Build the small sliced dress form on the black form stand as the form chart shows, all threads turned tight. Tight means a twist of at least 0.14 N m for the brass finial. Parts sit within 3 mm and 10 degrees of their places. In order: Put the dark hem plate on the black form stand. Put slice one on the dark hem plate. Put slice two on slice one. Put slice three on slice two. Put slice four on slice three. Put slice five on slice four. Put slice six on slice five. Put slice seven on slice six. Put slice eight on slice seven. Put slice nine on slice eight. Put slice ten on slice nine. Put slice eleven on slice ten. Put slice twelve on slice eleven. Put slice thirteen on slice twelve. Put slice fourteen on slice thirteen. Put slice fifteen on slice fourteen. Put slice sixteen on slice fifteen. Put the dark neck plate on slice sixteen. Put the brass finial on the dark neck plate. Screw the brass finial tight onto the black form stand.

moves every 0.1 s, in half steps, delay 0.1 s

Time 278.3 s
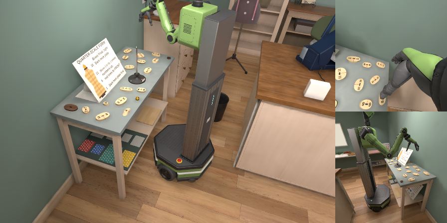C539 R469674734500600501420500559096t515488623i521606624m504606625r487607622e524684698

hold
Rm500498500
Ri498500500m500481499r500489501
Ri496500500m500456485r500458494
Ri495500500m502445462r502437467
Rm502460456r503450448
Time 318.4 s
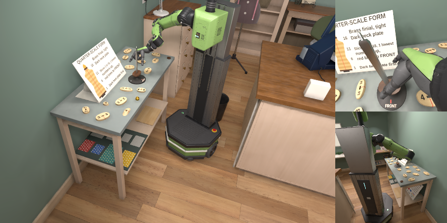C539 R457719660470575441416509554070t515488623i515604624m506543574r490540566e495680748

R500450500e498452499
R500452500e500454500
R500450500e498452499
R498452499e498454499
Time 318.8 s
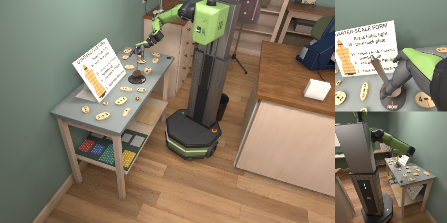C539 R457709660470575441416509554070t515488623i515604624m506543574r490540566e495670748

R498452499e500454500
R500452500e500454500
R500450500e498452499
R500452500e500452500
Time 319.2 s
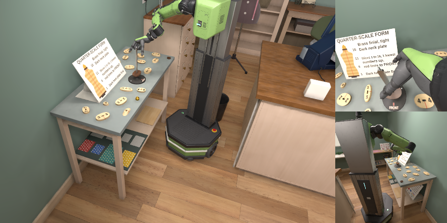C539 R457699660470575441416509554070t515488623i515604624m506543574r490540566e495660748

R497452501e500452500
R499450502e498452499
R500452500e500454500
R500460500e504460500
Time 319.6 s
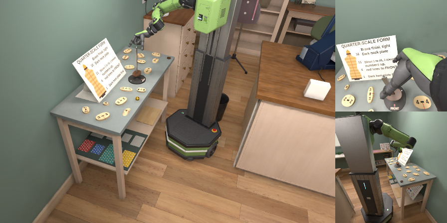C539 R457689660470575441416509554070t515488623i515604624m506543574r490540566e495650748

R498472499e506470500
R500484500
hold
hold
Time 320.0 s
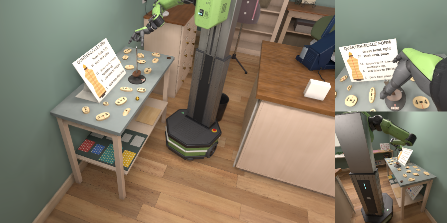C539 R457686660471575441416509554070t515488623i515604624m506543574r490540566e495645748

hold
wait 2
B500500497
B500500485
B500500468
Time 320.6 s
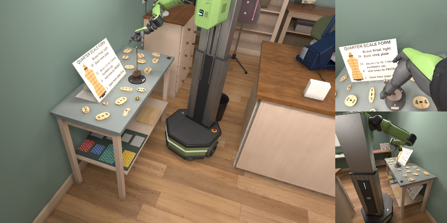C539 R457686661470575441417509554070t515488623i515604624m506543574r490540566e496645750

R501500503 B500500458
B500500463
B500500479
hold
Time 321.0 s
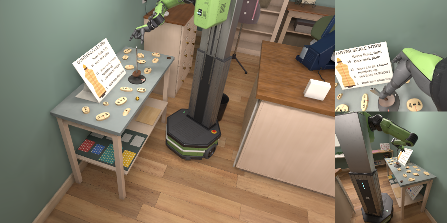C539 R456686675464575445423509563070t515488623i515604624m506543574r490540566e504645758

R498500495
hold
hold
hold
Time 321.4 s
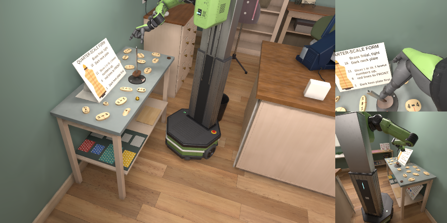C539 R456686675464575445423509563070t515488623i515604624m506543574r490540566e504645758

hold
hold
hold
hold
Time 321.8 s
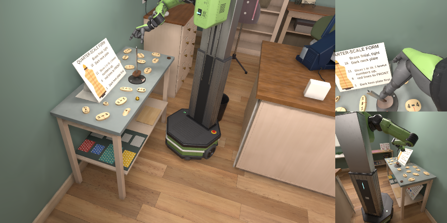C539 R456686675464575445423509563070t515488623i515604624m506543574r490540566e504645758

hold
R488518515503508499500
R474536533503518497500
R463554552506526496500
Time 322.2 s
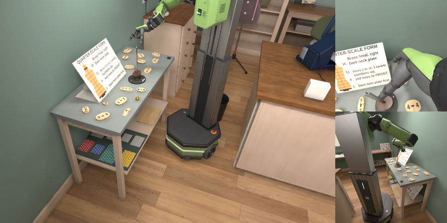C539 R453689678462576448427509567070t515488623i515604624m506543574r490540566e505647758

R456564562507530494500
R454568570508534495500
R456566575508536495500
R457564578508536495500
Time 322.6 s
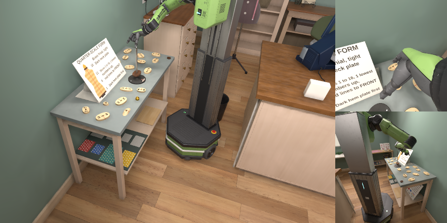C539 R444703693455581462445508583070t515488623i515604624m506543574r490540566e508651757

R461562579508534497500
R462560582508534497500
R465558585510536497500
R469556586510536497500
